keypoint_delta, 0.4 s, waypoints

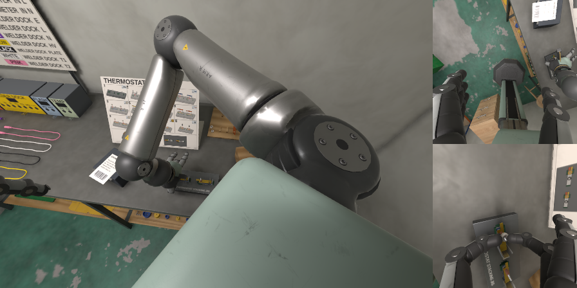R -155 623 322, 1 91 42, 14 -41 90, 7, tips 0 -13 128, 23 86 141, 0 11 130, -23 92 138. L -334 266 55, 0 100 0, 62 0 79, 126, tips 0 76 145, 23 -74 147, 0 -74 147, -23 -74 147. Base. Head -52 52. Camera 668, 0 79 61, 100 0 0

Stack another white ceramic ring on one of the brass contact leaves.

R500500500499502496500498504t500499500i500501500m500501500r500501500 L500500500 B500500500
